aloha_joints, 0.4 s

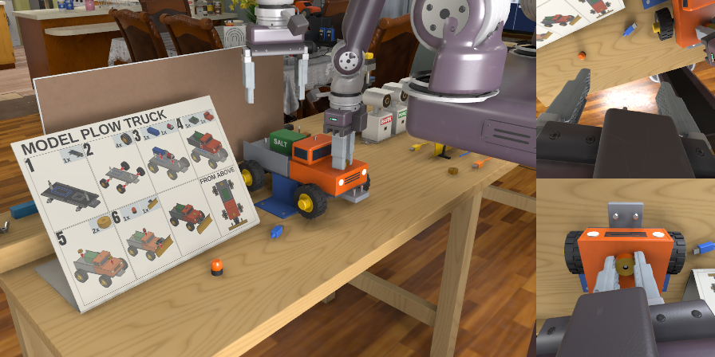R joints -40 40 33 90 -1 17 -150, 351 50 929, 0 0 -100, -18 98 0, 23. L joints 8 -2 41 104 0 36 -37, 374 232 1108, 1 0 -100, -50 -87 -1, 85. Torso joints 844. Base. Camera -259 852 1329, 66 -63 -40, -69 -72 -2
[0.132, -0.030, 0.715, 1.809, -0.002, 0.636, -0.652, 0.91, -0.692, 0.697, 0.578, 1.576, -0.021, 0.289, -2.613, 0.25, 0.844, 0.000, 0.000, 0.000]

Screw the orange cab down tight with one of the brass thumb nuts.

[0.133, -0.031, 0.715, 1.810, -0.002, 0.636, -0.653, 0.91, -0.692, 0.692, 0.587, 1.574, -0.025, 0.284, -2.120, 0.00, 0.844, 0.000, 0.000, 0.000]
